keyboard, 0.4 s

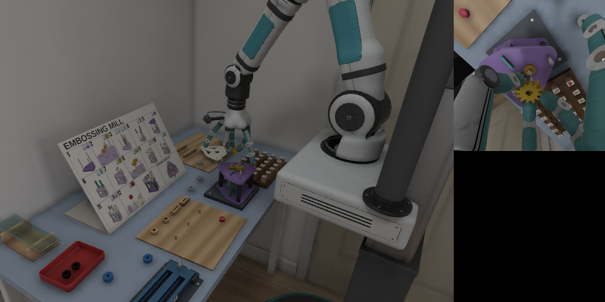R 47 502 976, -1 100 0, 51 1 86, 27, tips 0 -22 146, 90 -29 145, 13 17 146, -12 17 146, -90 -30 145. Base. Camera 686, 2 46 89, 100 -5 0

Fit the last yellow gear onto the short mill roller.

> f3 x15 index -1 0 1 little 1 1 0
